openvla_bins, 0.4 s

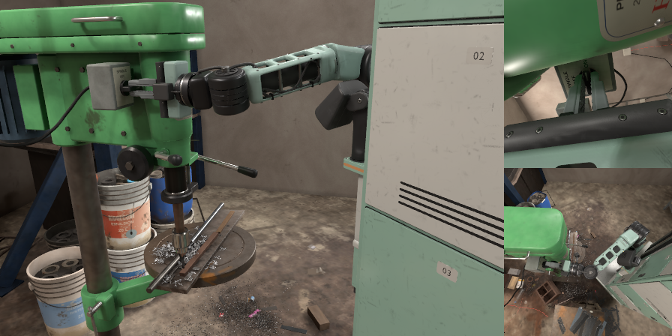R -247 -171 854, -91 -11 40, 3 95 31, 11. Camera 627, -2 -95 -31

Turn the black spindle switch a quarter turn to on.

128 128 128 128 128 128 1
